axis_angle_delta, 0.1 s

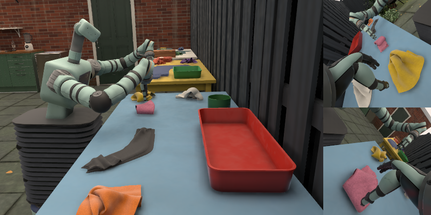R 516 -99 92, 0 9 -100, -13 99 9, 81, tips 13 -11 103, 18 89 104, 3 89 106. L 511 254 152, 0 0 -100, -21 98 0, 50, tips 13 -8 105, 18 -71 105, 3 -71 105. Base. Camera 684 -1428 425, -6 96 -29, 100 5 -4

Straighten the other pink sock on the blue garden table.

right position: 0.1 -0.6 0.0; rotation: 0.98 0.21 0.00 2.5; thumb: 0.0 0.0 0.0; index: 0.0 0.0 0.1; middle: 0.0 0.0 0.0
left position: 0.0 0.0 0.0; rotation: 1.00 0.04 -0.01 0.1; gripper: 5.0; thumb: 0.0 0.0 0.0; index: 0.0 0.0 0.0; middle: 0.0 0.0 0.0
base: 0.0 0.0 0.0
